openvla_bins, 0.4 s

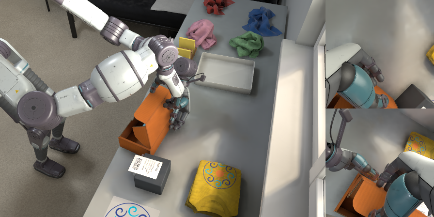R -5 -48 1214, -47 39 79, 76 64 14, 55, tips 21 17 154, 30 93 154, 6 93 154. L 47 63 1309, -45 77 -44, -24 -59 -77, 30, tips 21 -32 154, 30 -83 154, 6 -83 155. Base. Camera 1830, 0 -66 -75

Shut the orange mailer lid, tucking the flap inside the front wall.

111 128 141 108 158 101 64 129 131 128 128 125 128 128 128 128 128 128 128 128 127 127 65 128 128 128 128 128 128 128 128 128 128 128 128
